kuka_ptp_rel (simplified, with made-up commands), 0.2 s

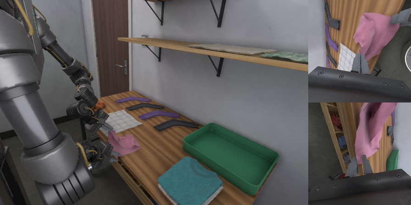R joints 14 18 -103 86 61 -41 -56, 351 -53 5, 75 23 -62, 59 18 79, 18. L joints 35 15 -99 107 -33 -103 51, 360 69 93, 66 14 -74, -72 -16 -67, 2. Torso joints 935. Base. Camera 183 -663 585, 47 78 -41, 87 -49 5

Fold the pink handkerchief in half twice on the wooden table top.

R: PTP_REL {A1 0.00, A2 0.00, A3 0.02, A4 -0.04, A5 -0.07, A6 0.01, A7 0.07}
R: GRIP(11.9)
L: GRIP(0.0)
